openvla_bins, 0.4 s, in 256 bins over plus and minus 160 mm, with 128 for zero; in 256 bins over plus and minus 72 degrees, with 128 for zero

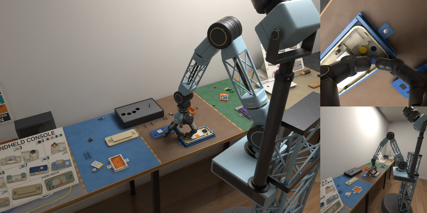R 146 174 1715, 6 84 53, -95 -11 28, 6, tips 0 -16 158, 30 111 168, 0 13 160, -30 111 168. Base. Camera 1115, -3 -84 -55

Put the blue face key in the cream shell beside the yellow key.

128 130 129 128 128 128 0 128 128 128 128 128 128 128 128 128 128 128 128 128 128 128
